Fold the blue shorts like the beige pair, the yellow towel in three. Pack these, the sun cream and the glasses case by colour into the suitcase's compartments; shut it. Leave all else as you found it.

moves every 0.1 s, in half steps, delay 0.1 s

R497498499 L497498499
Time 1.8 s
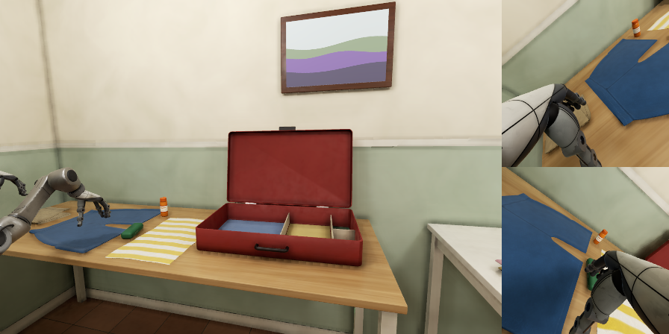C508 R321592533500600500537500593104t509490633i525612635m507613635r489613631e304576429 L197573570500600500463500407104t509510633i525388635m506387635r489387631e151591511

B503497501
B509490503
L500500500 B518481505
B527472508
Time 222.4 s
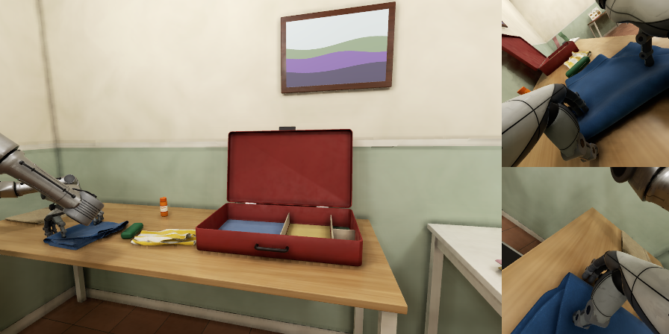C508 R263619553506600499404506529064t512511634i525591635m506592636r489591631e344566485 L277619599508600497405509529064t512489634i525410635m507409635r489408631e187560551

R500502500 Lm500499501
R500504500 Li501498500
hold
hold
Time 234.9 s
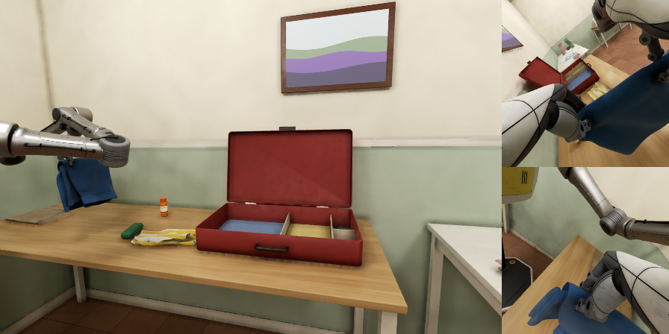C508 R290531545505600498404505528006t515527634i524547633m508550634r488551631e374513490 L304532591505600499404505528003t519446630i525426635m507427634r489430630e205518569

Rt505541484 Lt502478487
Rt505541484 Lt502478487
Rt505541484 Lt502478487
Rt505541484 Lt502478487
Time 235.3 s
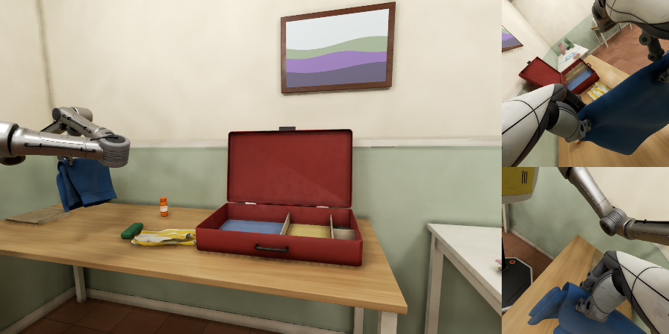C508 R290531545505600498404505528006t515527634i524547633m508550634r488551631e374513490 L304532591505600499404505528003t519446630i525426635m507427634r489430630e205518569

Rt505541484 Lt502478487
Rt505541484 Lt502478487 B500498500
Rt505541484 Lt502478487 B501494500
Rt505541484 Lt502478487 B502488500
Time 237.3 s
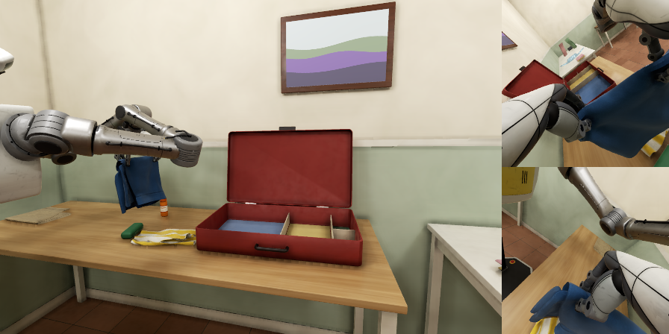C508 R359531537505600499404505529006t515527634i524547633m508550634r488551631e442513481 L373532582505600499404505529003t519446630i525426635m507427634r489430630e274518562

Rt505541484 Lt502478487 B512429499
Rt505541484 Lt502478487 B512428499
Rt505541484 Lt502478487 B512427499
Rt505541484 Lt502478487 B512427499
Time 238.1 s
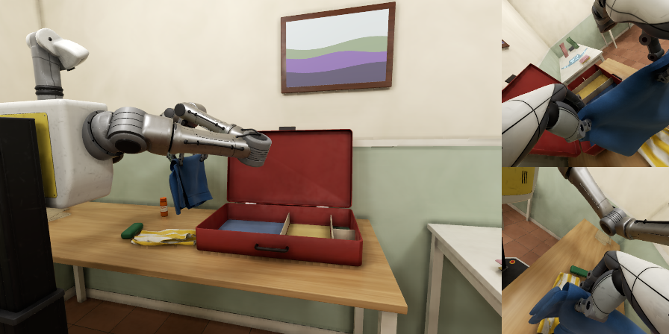C508 R423532530505600498405505529006t515527634i524547633m508550634r488551631e502513474 L437532575504600499405505529003t519446630i525426635m507427634r489430630e334518555

Rt505541484 Lt502478487 B512431499
Rt505541484 Lt502478487 B511433499
Rt505541484 Lt502478487 B510435499
Rt505541484 Lt502478487 B510437499
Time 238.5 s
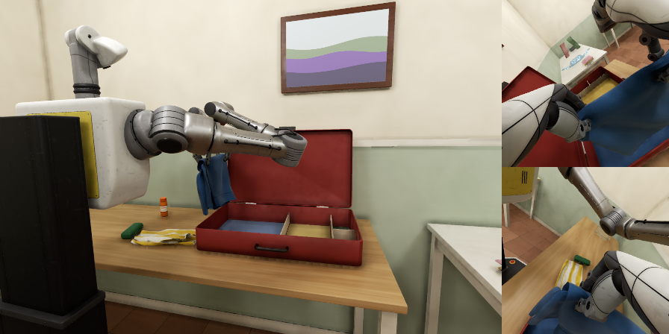C508 R448532526505600498405505529006t515527634i524547633m508550634r488551631e530513470 L462532571504600499405505530003t519446630i525426635m507427634r489430630e363518551

Rt505541484 Lt502478487 B510440499
Rt505541484 Lt502478487 B510443500
Rt505541484 Lt502478487 B509447500
Rt505541484 Lt502478487 B508450499
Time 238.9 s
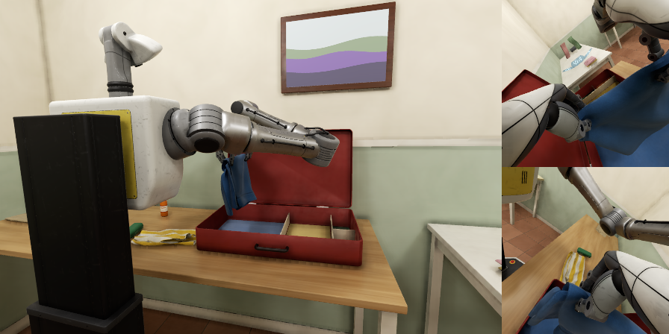C508 R473531523505600498405505530006t515527634i524547633m508550634r488551631e556513467 L488532568504600499405505530003t519446630i525426635m507427634r489430630e388518548

Rt505541484 Lt502478487 B508454499
Rt505541484 Lt502478487 B507458500
Rt505541484 Lt502478487 B506462500
Rt505541484 Lt502478487 B506466499
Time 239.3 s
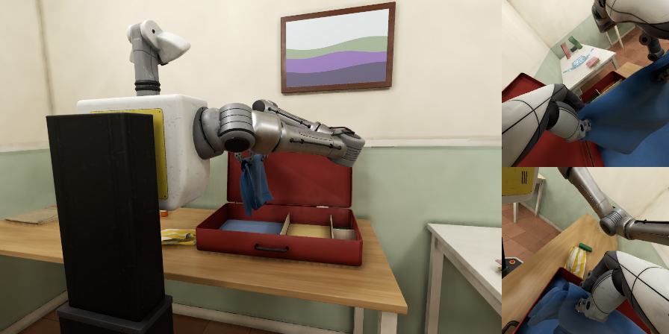C508 R495532520505600498405505530006t515527634i524547633m508550634r488551631e575513464 L509532565504600499405505530003t519446630i525426635m507427634r489430630e408518546

Rt505541484 Lt502478487 B505471499
Rt505541484 Lt502478487 B504476500
Rt505541484 Lt502478487 B503480500
Rt505541484 Lt502478487 B503486500
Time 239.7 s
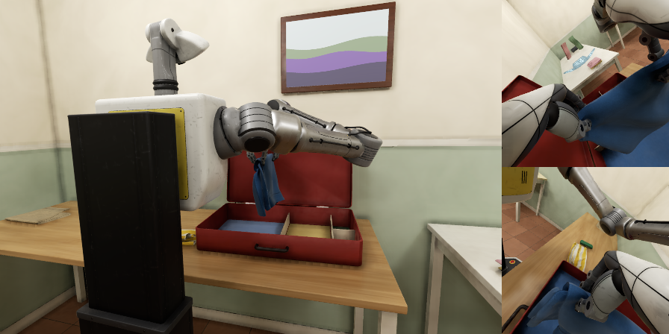C508 R505532519504600498405505530006t515527634i524547633m508550634r488551631e588513462 L520532564504600499405504530003t519446630i525426635m507427634r489430630e420518544

Rt505541484 Lt502478487 B502491500
Rt505541484 Lt502478487
Rt505541484 Lt502478487
Rt505541484 Lt502478487
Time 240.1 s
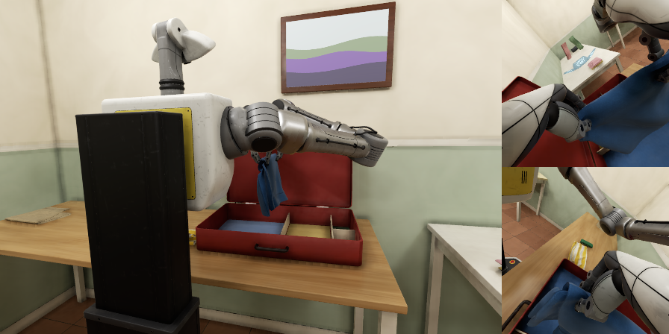C508 R510532518505600498405505530006t515527634i524547633m508550634r488551631e592513462 L524532563504600499405505530003t519446630i525426635m507427634r489430630e425518544

Rt505541484 Lt502478487
Rt505541484 Lt502478487
Rt505541484 Lt502478487
Rt505541484 Lt502478487
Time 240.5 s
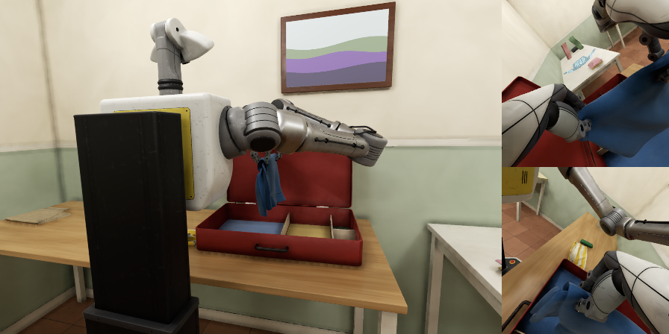C508 R509531518505600498405505530006t515527634i524547633m508550634r488551631e592513462 L524532563505600499405505530003t519446630i525426635m507427634r489430630e425518544

Rt505541484 Lt502478487
Rt505541484 Lt502478487
Rt505541484 Lt502478487
Rt505541484 Lt502478487
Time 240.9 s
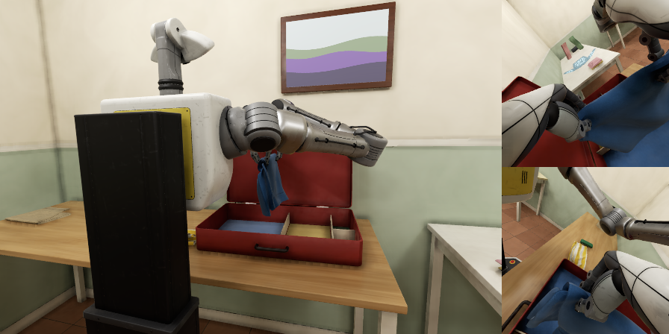C508 R509531518505600498405505530006t515527634i524547633m508550634r488551631e592513462 L524532563505600499405505530003t519446630i525426635m507427634r489430630e425518544

Rt505541484 Lt502478487
Rt505541484 Lt502478487
Rt505541484 Lt502478487
Rt505541484 Lt502478487
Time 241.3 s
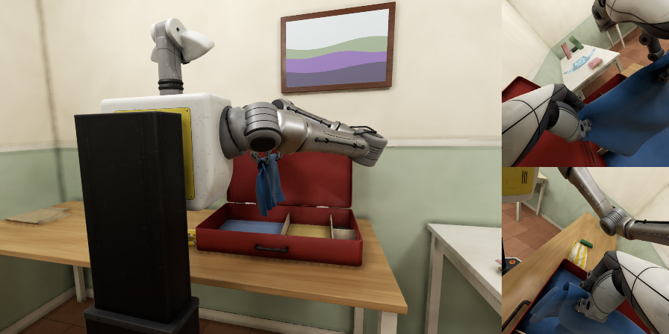C508 R509531518505600498405505530006t515527634i524547633m508550634r488551631e592513462 L524532563505600499405505530003t519446630i525426635m507427634r489430630e425518544

Rt505541484 Lt502478487
Rt505541484 Lt502478487
Rt505541484 Lt502478487
Rt505541484 Lt502478487
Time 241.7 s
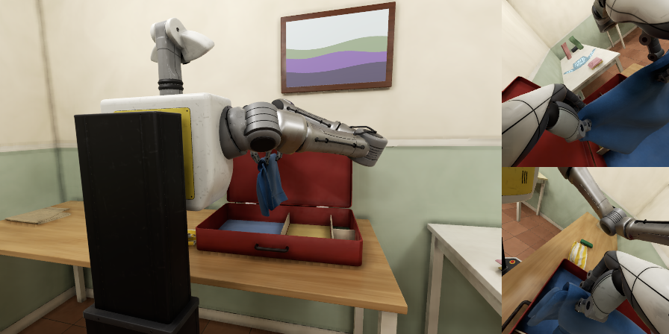C508 R509531518505600498405505530006t515527634i524547633m508550634r488551631e592513462 L524532563505600499405505530003t519446630i525426635m507427634r489430630e425518544

Rt505541484 Lt502478487
Rt505541484 Lt502478487
Rt505541484 Lt502478487
Rt505541484 Lt502478487
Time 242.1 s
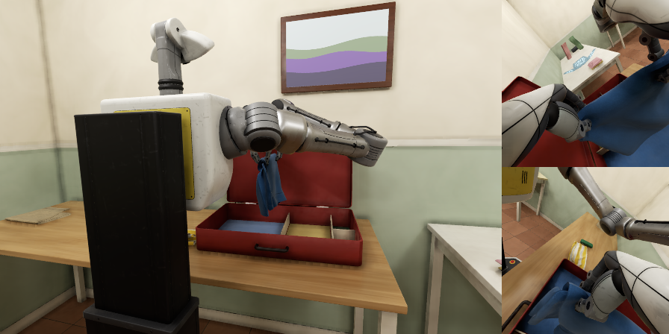C508 R509531518505600498405505530006t515527634i524547633m508550634r488551631e592513462 L524532563505600499405505530003t519446630i525426635m507427634r489430630e425518544

Rt505541484 Lt502478487
Rt505541484 Lt502478487
Rt505541484 Lt502478487
Rt505541484 Lt502478487
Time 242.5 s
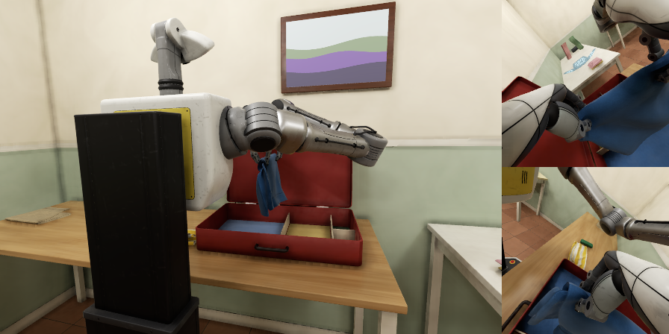C508 R509531518505600498405505530006t515527634i524547633m508550634r488551631e592513462 L524532563505600499405505530003t519446630i525426635m507427634r489430630e425518544

Rt505541484 Lt502478487
Rt505541484 Lt502478487
Rt505541484 Lt502478487
Rt505541484 Lt502478487
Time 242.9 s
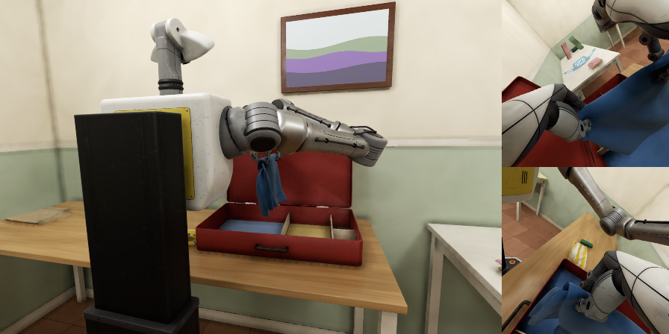C508 R509531518505600498405505530006t515527634i524547633m508550634r488551631e592513462 L524532563505600499405505530003t519446630i525426635m507427634r489430630e425518544

Rt505541484 Lt502478487
Rt505541484 Lt502478487
Rt505541484 Lt502478487
Rt505541484 Lt502478487
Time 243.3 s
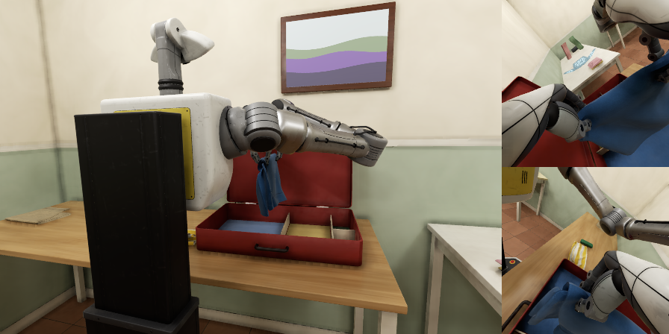C508 R509531518505600498405505530006t515527634i524547633m508550634r488551631e592513462 L524532563505600499405505530003t519446630i525426635m507427634r489430630e425518544

Rt505541484 Lt502478487
Rt505541484 Lt502478487
Rt505541484 Lt502478487
Rt505541484 Lt502478487
